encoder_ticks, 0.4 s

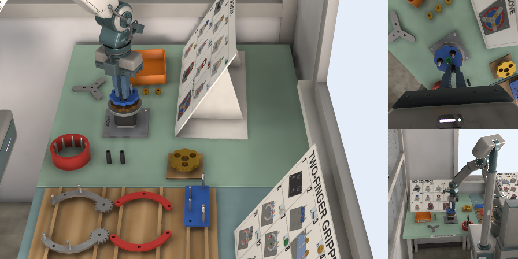R joints -26 33 17 110 -16 39 -12, 430 305 118, 1 0 -100, 90 -43 1, 11. Torso joints 497. Base. Camera 632 -1022 1104, -1 77 -64, 100 1 0
1749,2422,2242,3303,1870,2487,1915,11,497,0,0,2048

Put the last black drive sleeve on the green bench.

1772,2363,2267,3286,1905,2562,1890,8,497,0,0,2048
